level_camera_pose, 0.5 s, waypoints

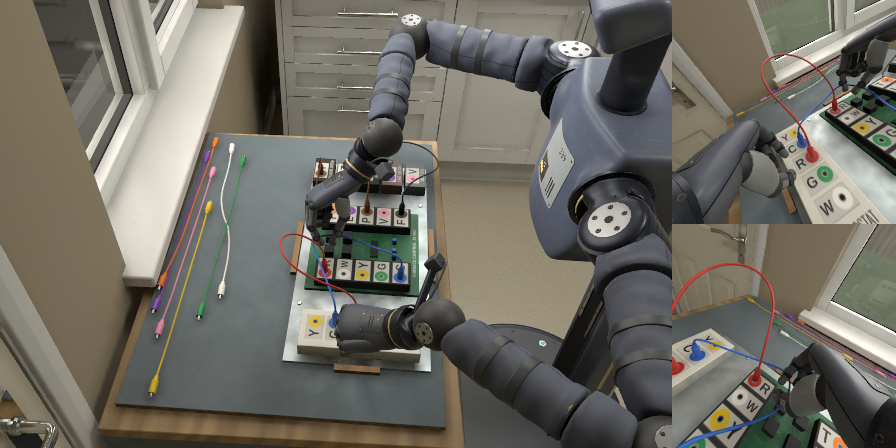R -12 890 835, -1 94 -33, -99 -6 -15, 0, tips 16 36 123, 16 59 124, 6 43 72, -10 40 64, -21 39 58. L 44 890 619, -3 94 33, 97 11 -22, 9, tips 15 -30 124, 15 -64 126, 7 -43 74, -10 -40 65, -22 -39 60. Base. Camera 977, 0 71 70, 100 -1 0
R497722459499594467401494485000t500500500i500500500m500500500r500500500l500500500 L511723405497594533597511478009t500500500i500500500m500500500r500500500l500500500 B500500500

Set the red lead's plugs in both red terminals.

R497719462501599489408497460011t499493501i498509502m500500501r500500503l500500502 L509719401500599512585506448009i500499500r500500501l501500499
